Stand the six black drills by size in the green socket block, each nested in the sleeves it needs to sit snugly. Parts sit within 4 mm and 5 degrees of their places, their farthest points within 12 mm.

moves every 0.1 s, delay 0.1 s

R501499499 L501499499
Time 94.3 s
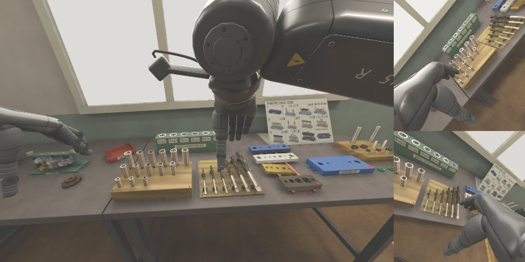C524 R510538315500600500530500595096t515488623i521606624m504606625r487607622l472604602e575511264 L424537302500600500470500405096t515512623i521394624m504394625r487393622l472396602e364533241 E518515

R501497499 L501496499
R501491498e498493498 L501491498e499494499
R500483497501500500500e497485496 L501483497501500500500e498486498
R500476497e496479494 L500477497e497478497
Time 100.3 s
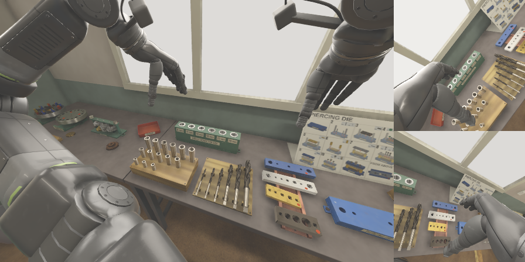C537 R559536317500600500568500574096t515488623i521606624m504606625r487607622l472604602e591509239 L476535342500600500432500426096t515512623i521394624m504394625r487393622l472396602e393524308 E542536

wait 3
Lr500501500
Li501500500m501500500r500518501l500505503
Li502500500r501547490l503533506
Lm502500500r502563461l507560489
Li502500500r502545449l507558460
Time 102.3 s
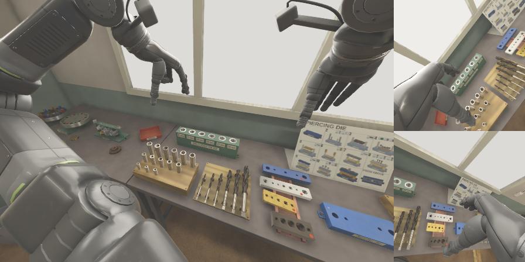C536 R560536319500600500568500574096t515488623i521606624m504606625r487607622l472604602e591510240 L477535344500600500432500426096t515512623i524395624m506394625r490460566l479461560e394524310 E542536

hold
hold
R501498498
hold
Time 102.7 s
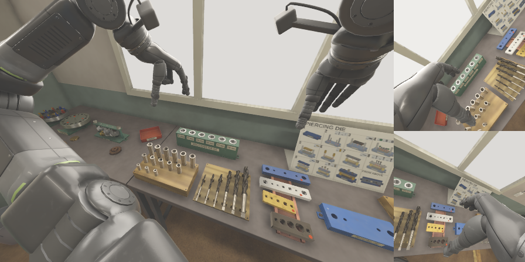C536 R560536319500600500568500574096t515488623i521606624m504606625r487607622l472604602e591510240 L477535344500600500432500426096t515512623i524395624m506394625r490460566l479461560e394524310 E542536

B501501505
B502502518
B504504536
B505507551
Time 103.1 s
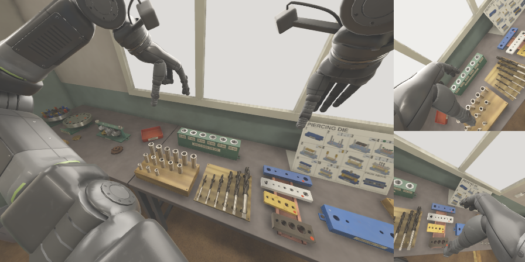C536 R561536319500600500568500574096t515488623i521606624m504606625r487607622l472604602e591510242 L477535344500600500432500426096t515512623i524395624m506394625r490460566l479461560e392524308 E542536

B506509560
B506509564
B506508563
B506507556
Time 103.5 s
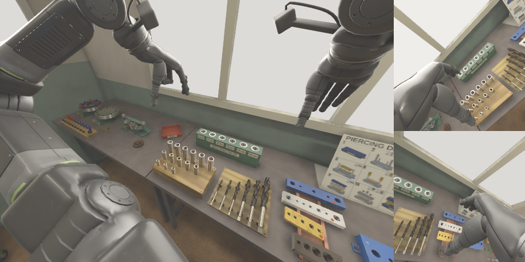C536 R560536319500600500567500574096t515488623i521606624m504606625r487607622l472604602e591510242 L477535344500600499432500426096t515512623i524395624m506394625r490460566l479461560e392525307 E542536

B505506543
B503504528
hold
hold
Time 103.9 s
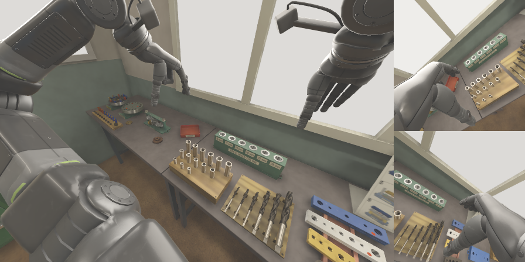C536 R561536318500600500568500574096t515488623i521606624m504606625r487607622l472604602e592510239 L477535343500600500432500426096t515512623i524395624m506394625r490460566l479461560e394524309 E542536

hold
hold
hold
hold
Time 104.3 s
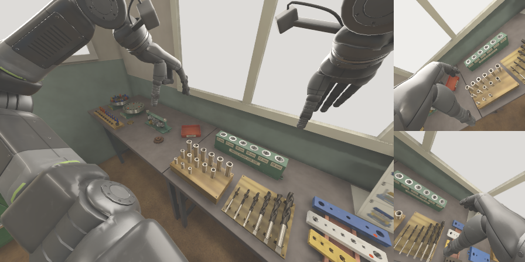C536 R561536319500600500568500574096t515488623i521606624m504606625r487607622l472604602e591510240 L477535344500600500432500426096t515512623i524395624m506394625r490460566l479461560e394524310 E542536

E497501
E479505
E452511
E429516
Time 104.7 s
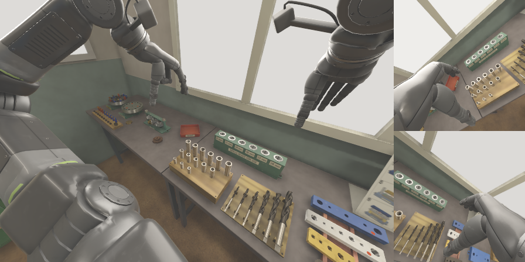C537 R556536322500600500564500577096t515488623i521606624m504606625r487607622l472604602e591510244 L472535343500600500436500423096t515512623i524395624m506394625r490460566l479461560e391524305 E540537

E424517
E441513
hold
hold
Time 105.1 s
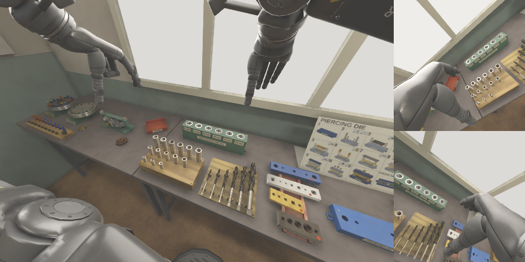C541 R527534336500600500539500592096t515488623i521606624m504606625r487607622l472604602e582508271 L440533332500600500461500408096t515512623i524395624m506394625r490460566l479461560e373523272 E523540

hold
hold
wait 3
L501500500
L500504503
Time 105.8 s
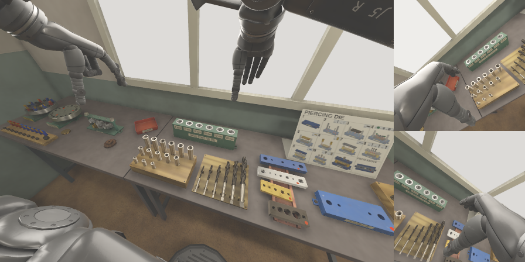C541 R524534337500600500537500593096t515488623i521606624m504606625r487607622l472604602e581508274 L437533330500600500463500407096t515512623i524395624m506394625r490460566l479461560e372523269 E521541

L498511509499500499500
L497519515499501498500e495520511
L497528521499502497500e494528515
L500537525499503497500e495534519
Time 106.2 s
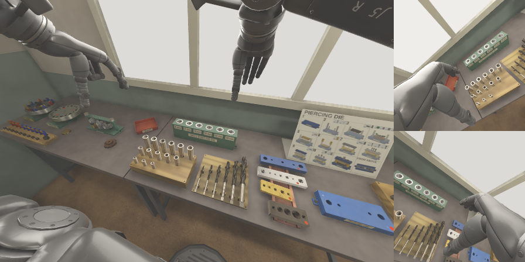C541 R524534337500600500537500593096t515488623i521606624m504606625r487607622l472604602e581508274 L436539335502600499463500407096t515512623i524395624m506394625r490460566l479461560e370530273 E521541

L505544527498504497500e497539524
L513550527498506498500e501541529
L522553525499508499500e504542532
L532554523500511500500
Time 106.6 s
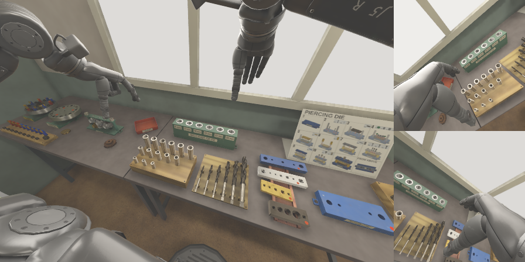C541 R524534337500600500537500593096t515488623i521606624m504606625r487607622l472604602e581508274 L439558345506600496456499410096t515512623i524395624m506394625r490460566l479461560e371546284 E521541

L540553519501513501500e513538535
L545550513501514501500e516533532
L548544507502515502500e520527531
L547537502503514502500e520523528
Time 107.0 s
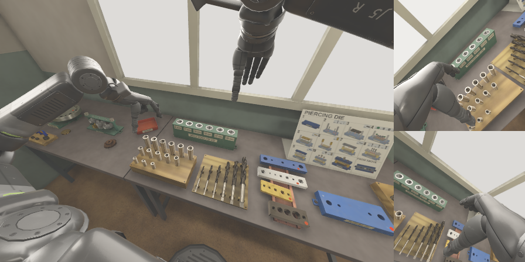C541 R524534337500600500537500593096t515488623i521606624m504606625r487607622l472604602e581508274 L454579352504600495441498419096t515512623i524395624m506394625r490460566l479461560e377561297 E521541

L543529499504513502500e518518523
L536523497503511502500e516513519
L527515496503509501500e512509513
L516509496502505501500e508504508
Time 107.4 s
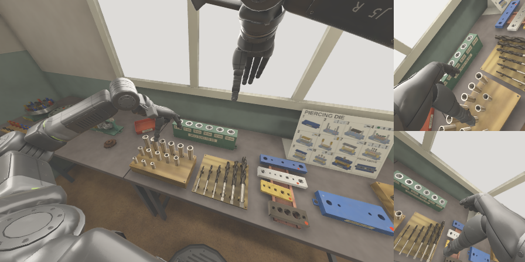C541 R524534337500600500537500593096t515488623i521606624m504606625r487607622l472604602e581508274 L470591352500600498428499431096t515512623i524395624m506394625r490460566l479461560e385567306 E521541

L507503497
hold
hold
hold
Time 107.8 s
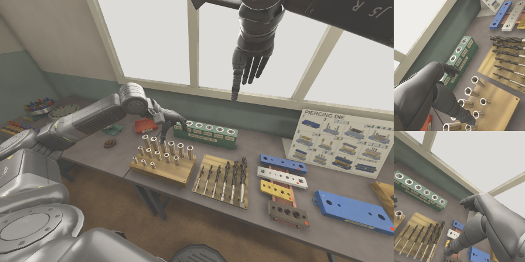C541 R524534337500600500537500593096t515488623i521606624m504606625r487607622l472604602e581508274 L472592352500600500426500433096t515512623i524395624m506394625r490460566l479461560e385567307 E521541

hold
hold
L501498498
hold
L501497498
L501498498
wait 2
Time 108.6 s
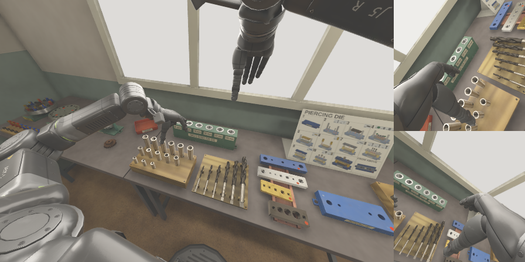C541 R524534337500600500537500593096t515488623i521606624m504606625r487607622l472604602e581508274 L473592351500600500426500433096t515512623i524395624m506394625r490460566l479461560e386567307 E521541

R506502495501499500500 L503503500t500498501i500503501m500502500
R511506492501498500500 L506508502t500496501i500505501l500500499
R519513487503497501500 L513517505500501500500t500486504i499510503m500507501r500500498l500500498
R526518483504495501500 L518525508t500497501i500505500m500504500r500500499l500500499
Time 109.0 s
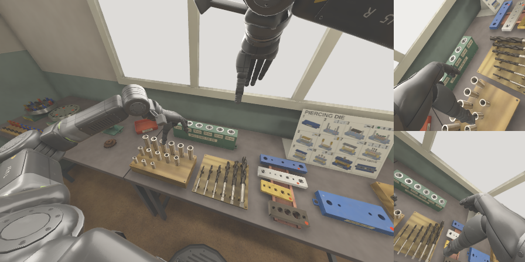C541 R528537334500600502534498594096t515488623i521606624m504606625r487607622l472604602e587510272 L475595353500600500426500433094t515507624i524400626m506397625r490460566l479461559e388569309 E521541

R530520481505493502500 L522533511t500495500i500508500m500508500
R531520480505492502500 L524537513t500493499i500507499m500511500r500500501l500500501
R530521480505492501500 L523536513i500509499m500511500
R530521480505492501500 L520531511501500500500t500491500i500510500m500512500
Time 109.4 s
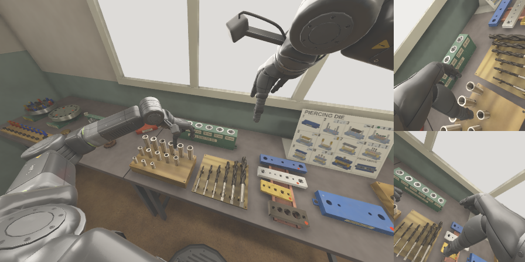C541 R539545327497600509525492597096t515488623i521606624m504606625r487607622l472604602e603518264 L483609358500600499425500434073t515498625i523410626m506409626r490460566l478461559e394577313 E521541

R529521479506492501500 L514522507t500490500i500510500m500512500
R529521479506491502500 L509512503t500490500i500512500m500512500
R530521479507491502500 L504505501t500491500i500511500m500512500
R530521480507491502500 L502501499t500491500i500505500m500506500
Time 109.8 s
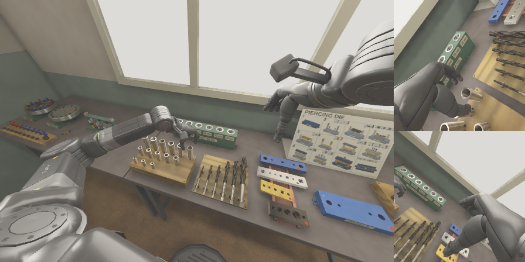C541 R550554320493598517513484598096t515488623i521606624m504606625r487607622l472604602e619529250 L487616360500600500425500434048t515487625i524424626m506423626r490460566l478461560e398581314 E521541

R530521480506491501500 Lt500499499i500502499m500502499
R530521481506491501500 Lt500489498i500507499m500507498r500500498l501500498
R530521480506491502500 Lt500499500i500502500m500502500r499500500l501500500
R529521480506491502500 Lt500499500i500500501m501500500r500500501
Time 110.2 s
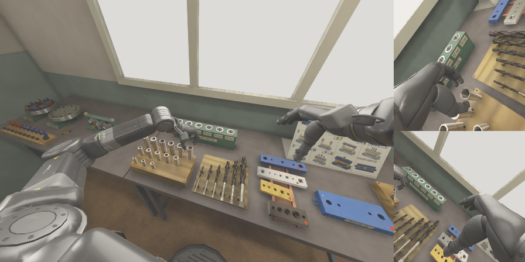C541 R562563313489596525501475597096t515488623i521606624m504606625r487607622l472604602e629542231 L487616361500600500425500434033t515479624i524430625m506430624r490460565l479461559e398581314 E521541

R530521480506491501500 Lt501491498i500503499m500503499r500500499l500500499
R529521481506492501500 Lt500499500i500499500m500499500r500500501l500500501
R529521481505493501500
R527520482504494501500 Lr500500501l500500501
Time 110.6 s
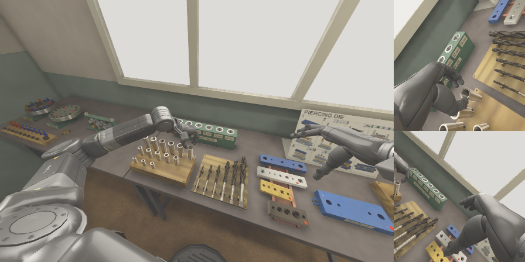C541 R574572306484594531491467594096t515488623i521606624m504606625r487607622l472604602e631551207 L487616361500600500425500434033t515477624i524429625m506429625r490460566l479461560e398581315 E521541

R522515486503496501500
R515510491502497501500
R507505496
hold
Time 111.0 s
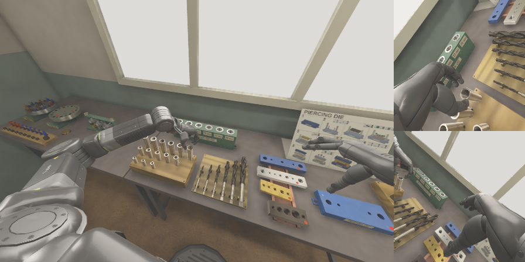C541 R580577302482592534487464592096t515488623i521606624m504606625r487607622l472604602e629553195 L487616361500600500425500434036t515479624i524428625m506428625r490460566l479461560e398581315 E521541

hold
hold
hold
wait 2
L499500501
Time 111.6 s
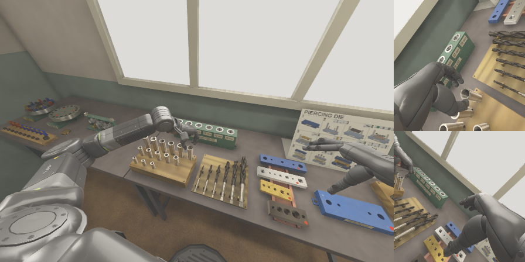C541 R580577302482593533487464592096t515488623i521606624m504606625r487607622l472604602e629553195 L487616361500600500425500434036t515479624i524428625m506428625r490460566l479461560e398581315 E521541

hold
hold
hold
R499498499 L500503500
L499507499
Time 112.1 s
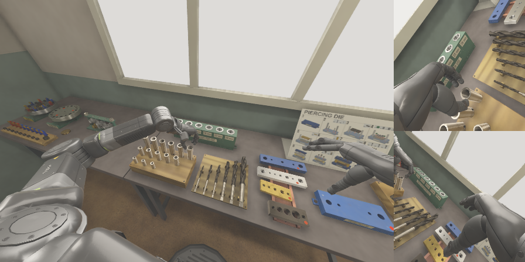C541 R580577302482593533487464592096t515488623i521606624m504606625r487607622l472604602e629553195 L487617361500600500425500434036t515479624i524428625m506428625r490460566l479461560e398581315 E521541

L499513499
R500500500 L499516499t500497500i500503500m500502500
L499515499t500495500i500505500m500504500
L500510499t500495500i500505500m500504500
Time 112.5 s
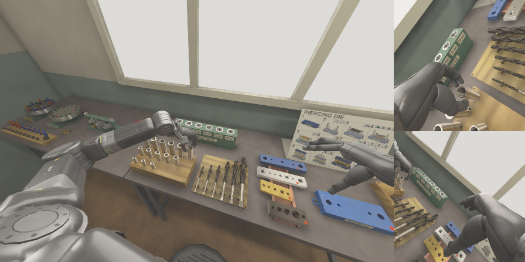C541 R580576302482593533487464592096t515488623i521606624m504606625r487607622l472604602e629553195 L487623361500600500425500434032t515477624i524430625m506429625r490460566l479461560e397583313 E521541

L500505500t500496500i500505500m500504500
Lt500496500i500505500m500504500
Lt500499500i500501500m500504500
Li500502500m500499500
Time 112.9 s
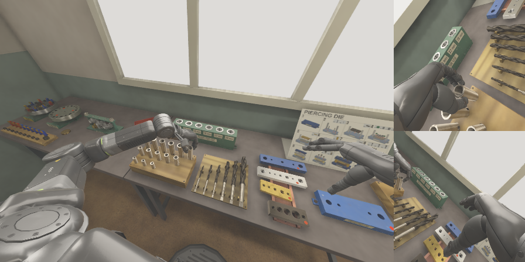C541 R580577302482593533487464592096t515488623i521606624m504606625r487607622l472604602e629553195 L487624361500600500425500434025t515474625i524434626m506433625r490460566l479461560e397584313 E521541

Lt500492498i499505499m500502499r500500499l500500499
Lt501485496i499508498m500505498r500500497l501500497
Lt501483495i499509497m500508497
L499496500t502483495i499510497m500509497r500500497
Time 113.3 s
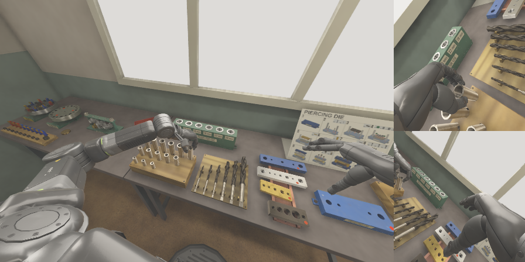C541 R580577302482593533487464592096t515488623i521606624m504606625r487607622l472604602e629553195 L487624361500600500425500434023t515472624i524435626m506434625r490460564l479461557e397584313 E521541

L499489500500499500500r500500497l501500497
L500476500500497500500t501486497i498508498m500507498
L500460500500495500500t501484496i498509498r500500497
L505448503501493499500t502482495i498510497m500508497r500500497l500500498
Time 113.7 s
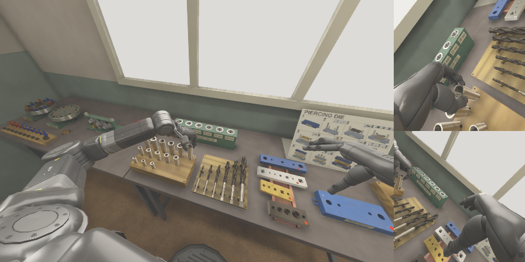C541 R580576302482593533487464592096t515488623i521606624m504606625r487607622l472604602e629553195 L487616361500600500428500431022t515472624i524435626m506434625r490460561l479461555e398582314 E521541

L513444507501491500500t502481494i498511497m499509497l500500498
L526450515500489500500r500499497l500499498
L538462523500488500500
L546474527500487500500e556492529
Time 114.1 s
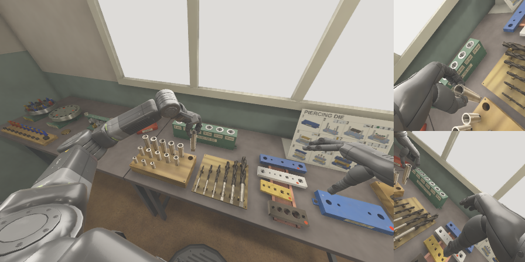C541 R580576302482593533487464592096t515488623i521606624m504606625r487607622l472604602e630553195 L496598366500600500438500421022t516472624i523435626m505434625r490460558l479460552e411578324 E521541

L550482530500487500500r499499499l500499499e559490525
L550487531501487500500e560489520
L551491531501488500500e561489515
L551494530501488500500t501481494r500498499l500499499e561488510
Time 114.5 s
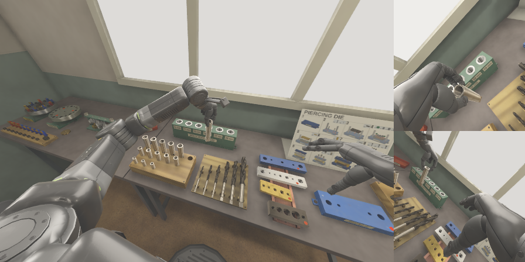C541 R580577302482593533487464592096t515488623i521606624m504606625r487607622l472604602e629553195 L516593379500600500453500412022t516472624i523435626m505434625r490459557l479459551e435574333 E521541

L551496530501489500500
L549498530501490500500
L545498528502492499500
L536500523502494499500
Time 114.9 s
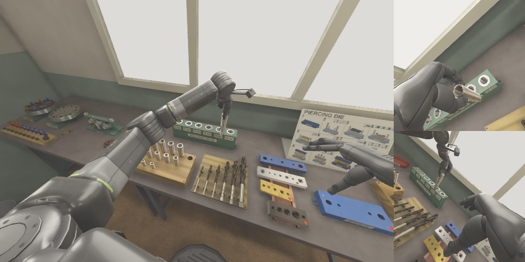C541 R580577302482593533487464592096t515488623i521606624m504606625r487607622l472604602e629553195 L536592390500600500466500406022t516472624i523435626m505434625r490457556l478458551e460567333 E521541

L526500517
L518501513
L513503510
L508504506
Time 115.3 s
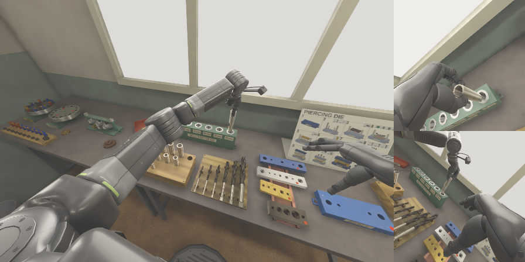C541 R580577302482593533487464592096t515488623i521606624m504606625r487607622l472604602e629553195 L545593396500600501468501405022t516472624i523435626m505434625r490457556l478458551e472563331 E521541

L503502502
hold
hold
hold
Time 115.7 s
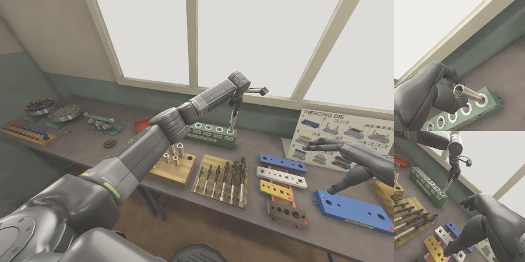C541 R580577302482593533487464592096t515488623i521606624m504606625r487607622l472604602e629553195 L546594397500600501468501405022t516472624i523435626m505434625r490457556l478458551e473563330 E521541

hold
Lt500482494m501509496
L498497499
hold
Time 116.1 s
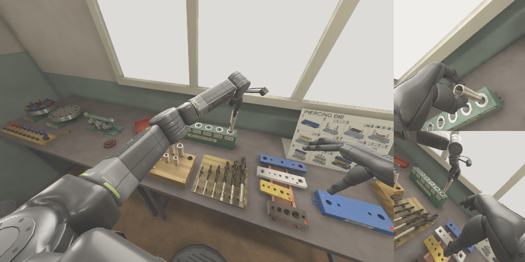C541 R580577302482593533487464592096t515488623i521606624m504606625r487607622l472604602e629553195 L546594397500600501468501405022t515472624i523435626m506434625r490457556l478458551e473563330 E521541

hold
hold
L497500498
L497503498
